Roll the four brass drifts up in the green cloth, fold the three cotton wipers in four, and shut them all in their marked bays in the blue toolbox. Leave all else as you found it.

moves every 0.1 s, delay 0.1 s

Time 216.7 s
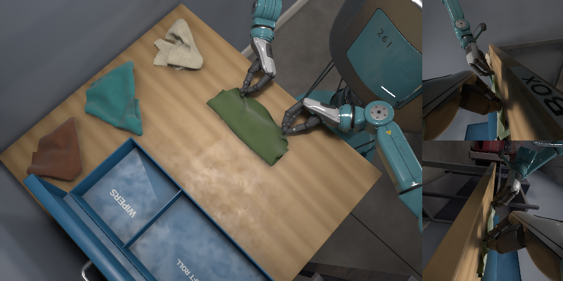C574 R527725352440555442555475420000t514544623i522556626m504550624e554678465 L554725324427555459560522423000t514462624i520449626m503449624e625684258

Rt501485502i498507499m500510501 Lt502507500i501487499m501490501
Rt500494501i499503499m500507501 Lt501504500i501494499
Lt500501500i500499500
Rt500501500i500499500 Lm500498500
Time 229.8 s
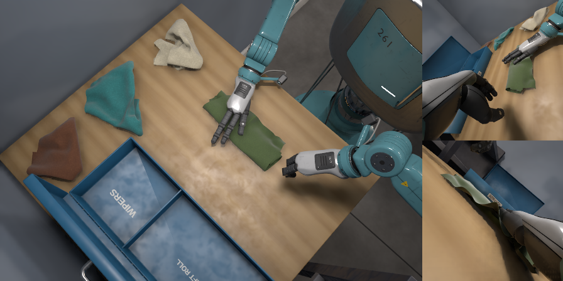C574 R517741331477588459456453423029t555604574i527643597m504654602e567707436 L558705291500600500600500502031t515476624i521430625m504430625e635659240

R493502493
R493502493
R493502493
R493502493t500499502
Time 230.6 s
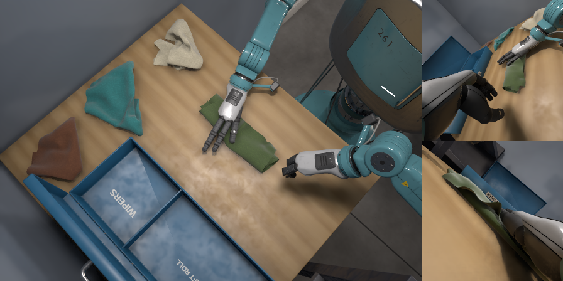C574 R512740326477588459456453423030t555604575i527643597m504654602e561707430 L558705291500600500600500502031t515476624i521430625m504430625e635659240

R495503495t502499500
hold
R499502498t500499500
hold
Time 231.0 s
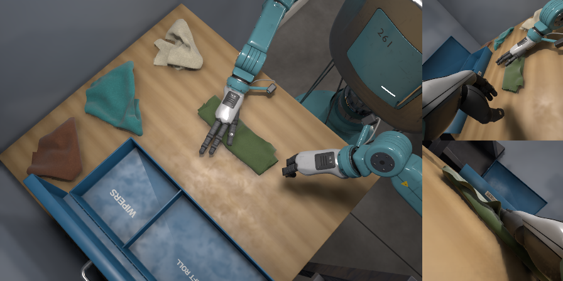C574 R510740325478589459456454423030t556603575i527643597m504654602e560707429 L558705291500600500600500502031t515476624i521430625m504430625e635659240

hold
Rt501500500
R500503500t500501500
hold
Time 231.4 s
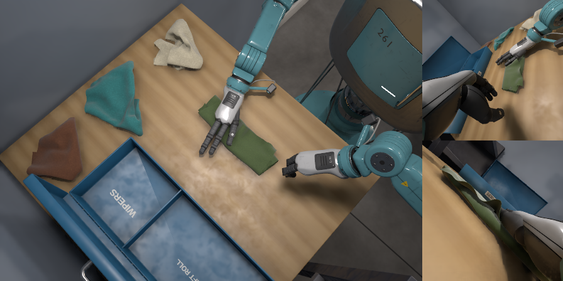C574 R510740324478589459456454423030t556603575i527643597m504654602e560707429 L558705291500600500600500502031t515476624i521430625m504430625e635659240

hold
hold
Rt501500500
hold
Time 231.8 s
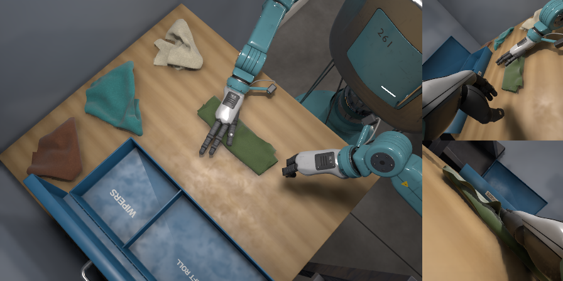C574 R510740324477589460456454423030t556604574i527643597m504654602e560707429 L558705291500600500600500502031t515476624i521430625m504430625e635659240

Rt502499500
Rt498501500
hold
Rt499500500
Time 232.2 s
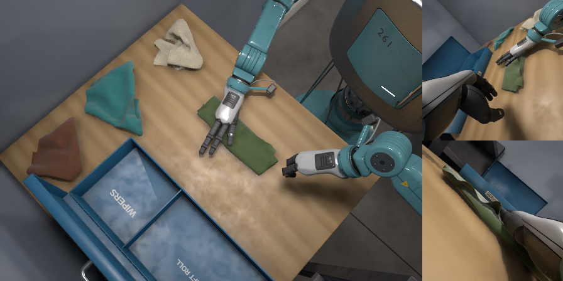C574 R510740325477589460456454423029t556604574i527643597m504654602e560707429 L558705291500600500600500502031t515476624i521430625m504430625e635659240

Rt501499500
R500502500t501499500
R499502499
R498502498
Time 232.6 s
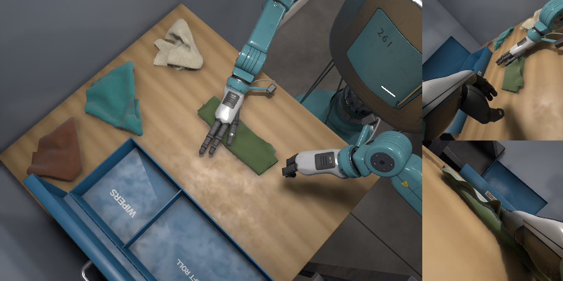C574 R510740324478589460456454423030t556604574i527643597m504654602e560707429 L558705291500600500600500502031t515476624i521430625m504430625e635659240

R496502496
R495502494
R493502493
R493502493t500500501
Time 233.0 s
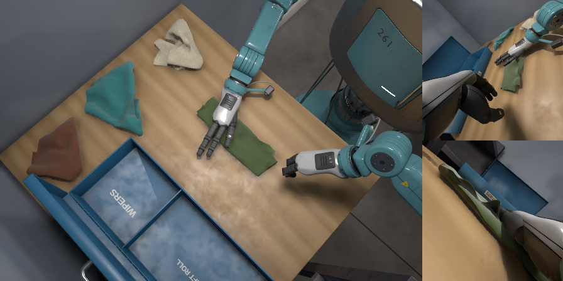C574 R508740322478589460456454423030t556604574i527643597m504654602e558707427 L558705291500600500600500502031t515476624i521430625m504430625e635659240

R493502493
R492502492
R491502492t499500500
R492501492
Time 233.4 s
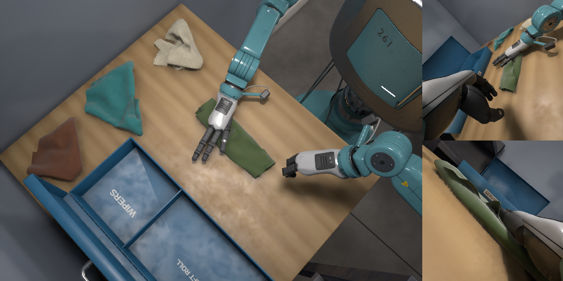C574 R505740319478589460456454423030t556604575i527643597m504654602e555706423 L558705291500600500600500502031t515476624i521430625m504430625e635659240

R493502493t499500500
R492502492
R492502492
R492502492
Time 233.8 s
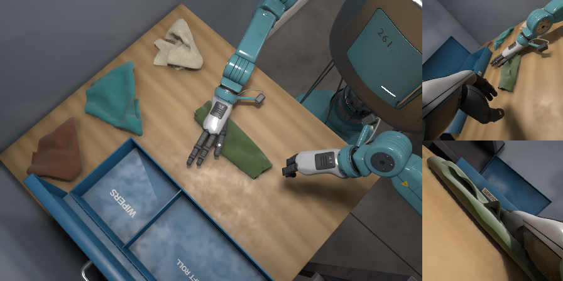C574 R501740316478589460456454423030t555604574i527643597m504654602e553706420 L558705291500600500600500502031t515476624i521430625m504430625e635659240

R493502493t501500500
R492502493
R492502492
R492502492
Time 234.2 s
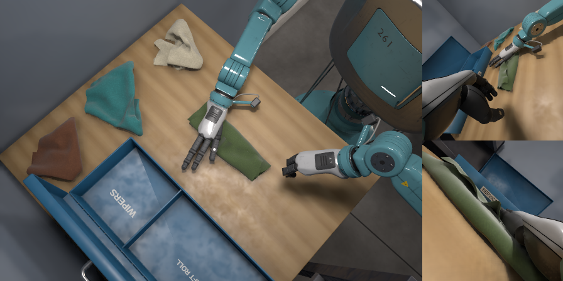C574 R498740313478589460456454423030t556604574i527643597m504654602e550705417 L558705291500600500600500502031t515476624i521430625m504430625e635659240

R493502493
R494502494
R496502495
R497502497
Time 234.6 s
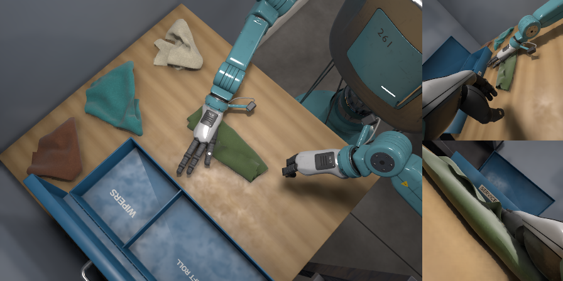C574 R495740311478589460456454423030t556604574i527643597m504654602e548704414 L558705291500600500600500502031t515476624i521430625m504430625e635659240

R498502498
hold
hold
hold
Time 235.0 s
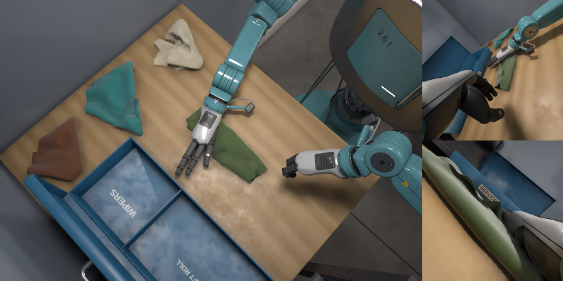C574 R495740310478589460456454423030t556604574i527643597m504654602e548704413 L558705291500600500600500502031t515476624i521430625m504430625e635659240

hold
hold
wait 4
Rt499500500
hold
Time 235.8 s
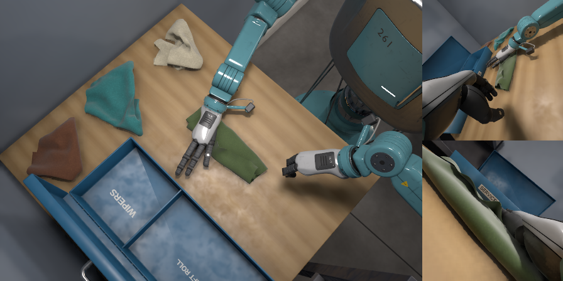C574 R495740310478589460456454423030t555604574i527643597m504654602e548704413 L558705291500600500600500502031t515476624i521430625m504430625e635659240

hold
hold
Rt501500500
hold
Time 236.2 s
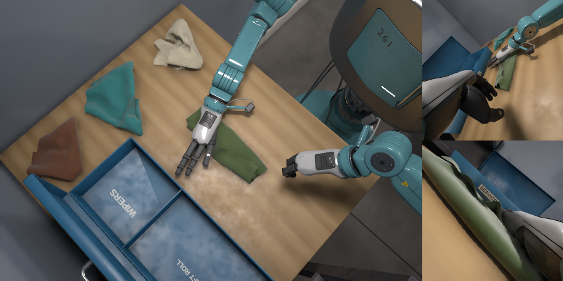C574 R495740310478589460456454423029t555604574i527643597m504654602e548704413 L558705291500600500600500502031t515476624i521430625m504430625e635659240

hold
hold
hold
Rt501500500
